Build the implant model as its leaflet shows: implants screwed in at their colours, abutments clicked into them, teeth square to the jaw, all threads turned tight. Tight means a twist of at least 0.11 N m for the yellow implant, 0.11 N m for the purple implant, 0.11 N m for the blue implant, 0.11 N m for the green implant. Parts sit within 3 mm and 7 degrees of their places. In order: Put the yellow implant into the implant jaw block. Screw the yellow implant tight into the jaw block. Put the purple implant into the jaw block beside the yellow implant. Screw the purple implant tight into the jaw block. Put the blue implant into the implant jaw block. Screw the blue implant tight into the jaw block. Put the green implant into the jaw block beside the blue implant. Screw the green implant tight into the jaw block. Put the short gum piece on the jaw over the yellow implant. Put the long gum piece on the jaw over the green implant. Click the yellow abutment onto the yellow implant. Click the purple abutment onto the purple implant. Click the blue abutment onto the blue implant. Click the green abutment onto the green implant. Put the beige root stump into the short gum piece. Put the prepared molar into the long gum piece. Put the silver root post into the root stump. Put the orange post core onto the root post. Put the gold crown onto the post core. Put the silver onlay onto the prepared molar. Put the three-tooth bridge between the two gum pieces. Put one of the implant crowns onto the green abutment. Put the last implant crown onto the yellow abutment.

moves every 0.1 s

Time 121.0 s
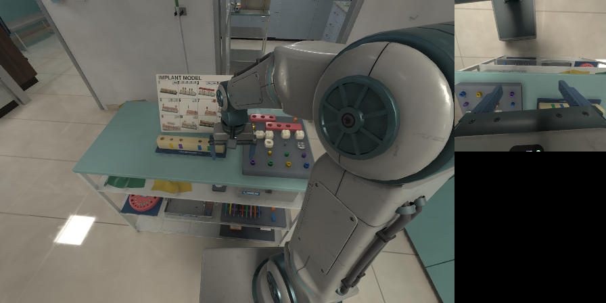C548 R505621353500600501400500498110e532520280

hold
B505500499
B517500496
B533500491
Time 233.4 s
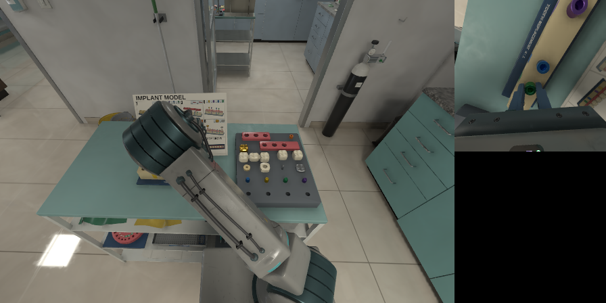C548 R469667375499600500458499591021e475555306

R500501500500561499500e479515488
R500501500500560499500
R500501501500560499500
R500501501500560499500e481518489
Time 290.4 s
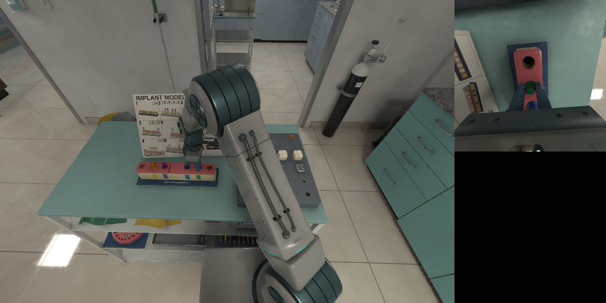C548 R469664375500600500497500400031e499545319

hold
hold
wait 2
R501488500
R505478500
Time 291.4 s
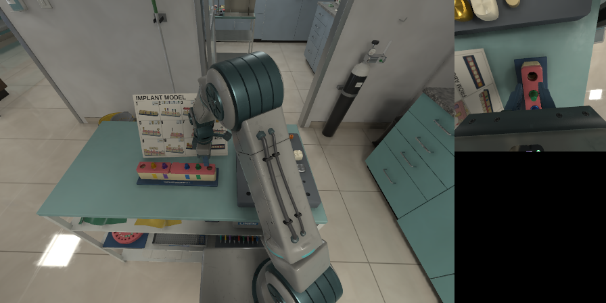C548 R482655376500600500497500400030e507539315

R554499504e523493500
R554500505500500500500
R554500505
R553502504
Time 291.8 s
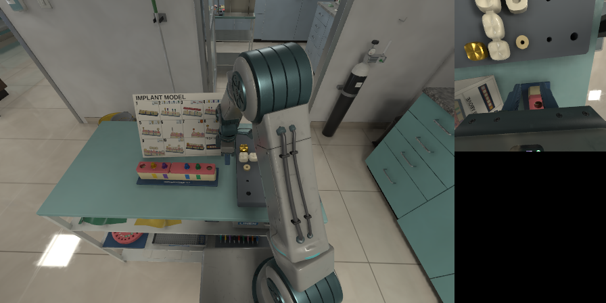C548 R503655378500600500497500400036e517536316

R550507504
R544514504
R530520503
R517522502
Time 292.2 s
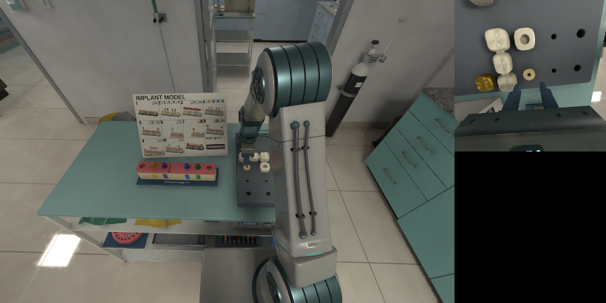C548 R520659380500600500497500400036e524537320

R506515500
hold
hold
hold
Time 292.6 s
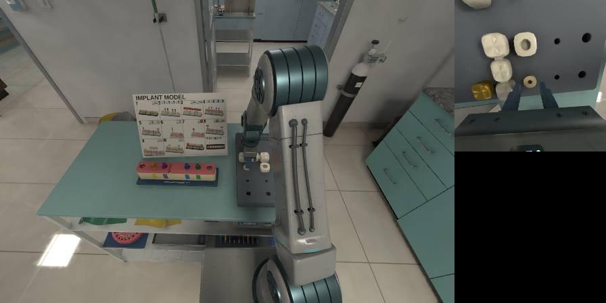C548 R522664380500600500497500400036e525539322

R500500500
R500505500
R500513500
R500519500
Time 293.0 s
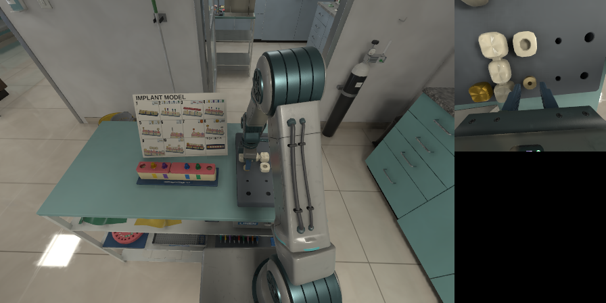C548 R522667380500600500497500400036e525540324

R500520500
R500516500
R500509500
hold
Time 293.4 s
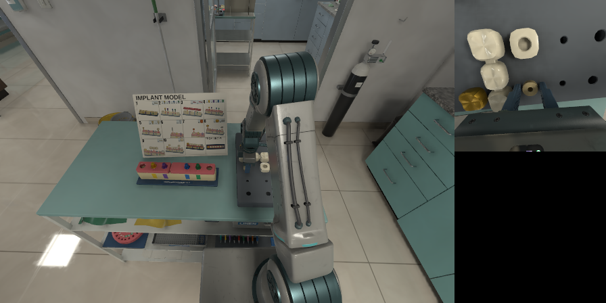C548 R522672380500600499497499400036e524543328

R500500500
R500500500500500500464
hold
hold
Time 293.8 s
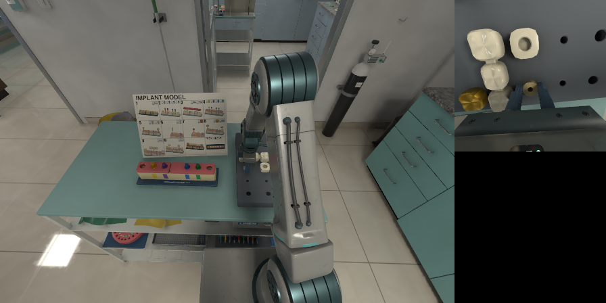C548 R522672380500600500497500400028e524543328

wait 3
R500487500
R500473500
R500462500
R499460500
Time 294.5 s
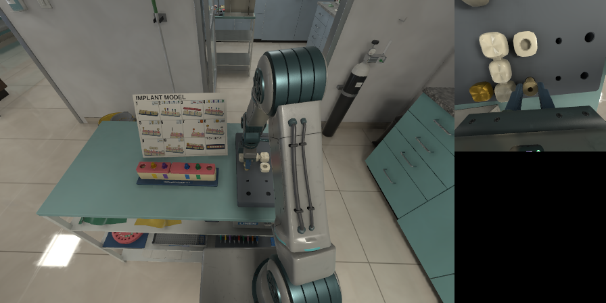C548 R522664380500600500497500400028e525539323

R496458501e499482474
R489457500500499500500
R472465499
R456476499
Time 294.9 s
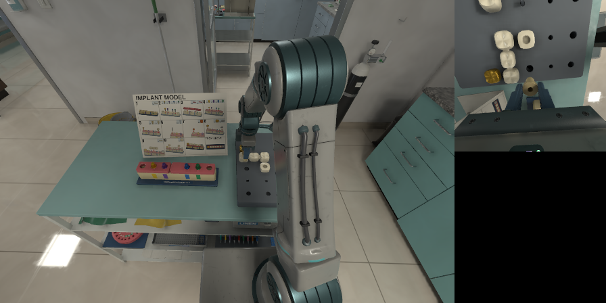C548 R519649380500600500498500400028e524533313

R444489499
R441496499
R441500497
R441500498
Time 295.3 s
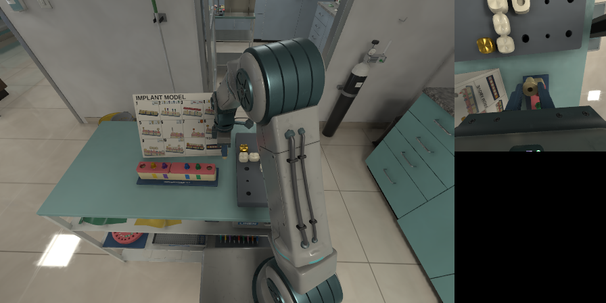C548 R498644379500600500498500400028e516534312

R440500498
R440500498e471511503
R441500498e470513503
R441500498
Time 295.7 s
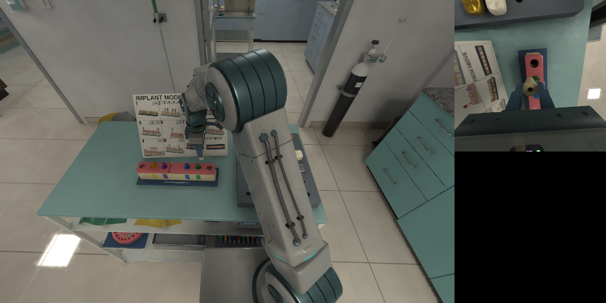C548 R474645378500600500498500400028e505538313

R441500499
R441500499
R441500498
R440501498
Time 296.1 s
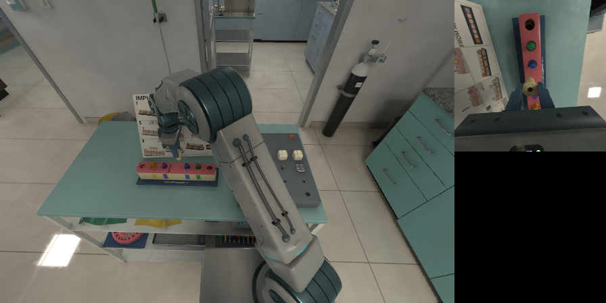C548 R447644378500600500498500400028e494546315

R440501498
R441501499
R442501499
R445502499
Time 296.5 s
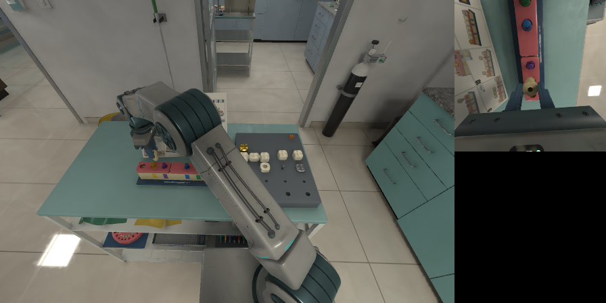C548 R423645377500600500498500400028e481557318

R455506499
R468509499
R484508499
R495503500
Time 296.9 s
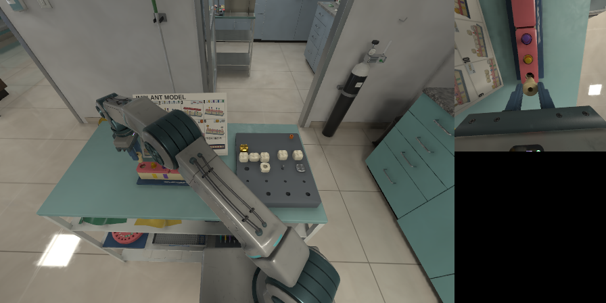C548 R409648377500600500498500400028e473569319

R500500500500500500500
hold
hold
R500506501
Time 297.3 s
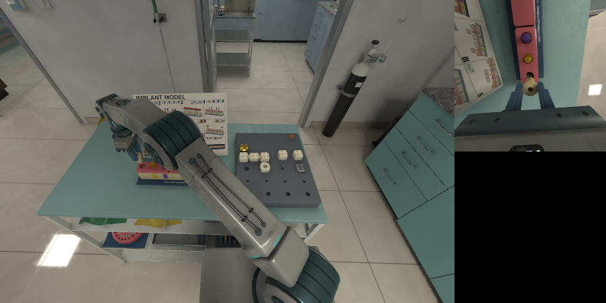C548 R409648377500600500498500400028e473569319

R500513501500500501500
R499519501
R500519500e495507500
R500519500
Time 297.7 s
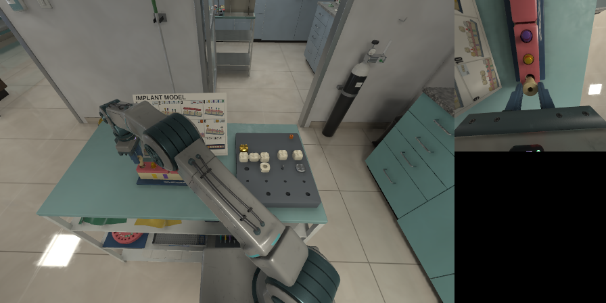C548 R409654377499600500498500400028e472571320

R500518500
R500517500
R501517500
R501515500
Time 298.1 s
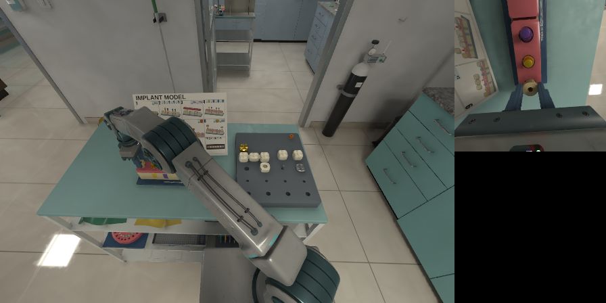C548 R409660377499600500498500400028e470574321

R500511500
R500505500
hold
hold
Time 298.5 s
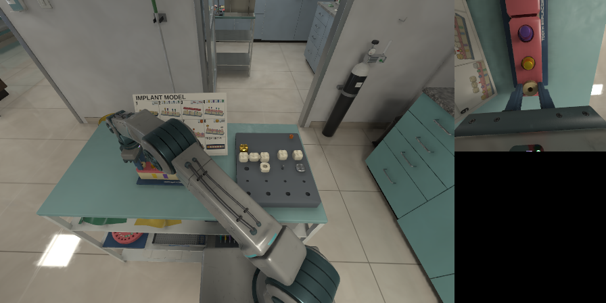C548 R409664377499600500498500400028e470575321

R500501500500500500514
hold
hold
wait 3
R502487500500502500500
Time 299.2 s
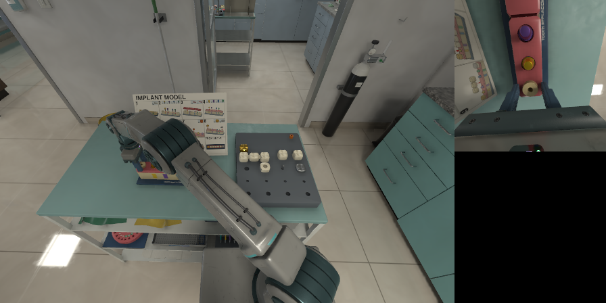C548 R409664377499600500498500400042e470575321

R507475500500505500500
R524473500500513500500
R544483500500520499500
R557492501499522499500
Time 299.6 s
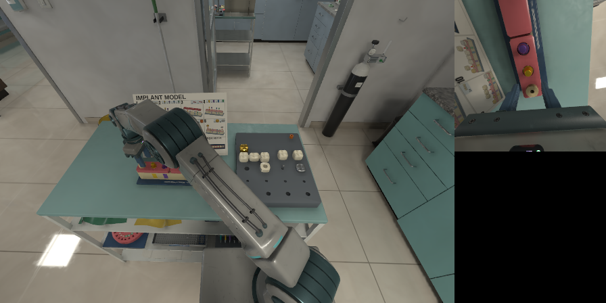C548 R417656377499600500482500402042e475565319

R561496502500520500500
R561499502500518500500
R561499501500517499500e524472493
R561500501499517499500e522477494
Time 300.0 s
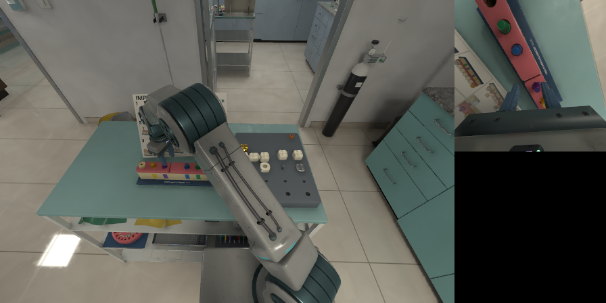C548 R441655378499600500457500410042e486552316

R561500501499518499514
R561500501500518500500
R560499501500518500500
R561499501500518499500
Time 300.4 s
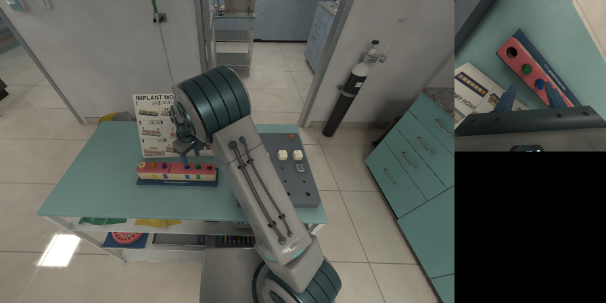C548 R463655378499600500439499421056e496544314

R561500502499518499500
R560500502500518499500
R560500501500518500500
R560499501500518500500
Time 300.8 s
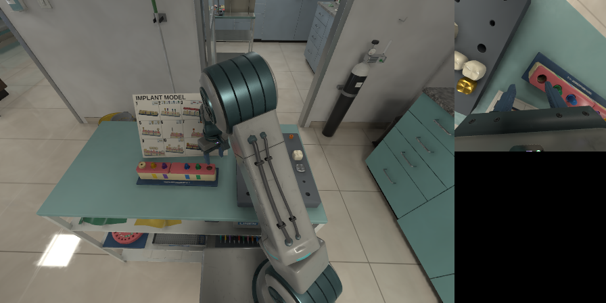C548 R490655379499600500419500441056e505539314

R561499501500518500500e518494501
R560500501500517499500e517495502
R560500501500517499500e518497504
R561500502499518499500
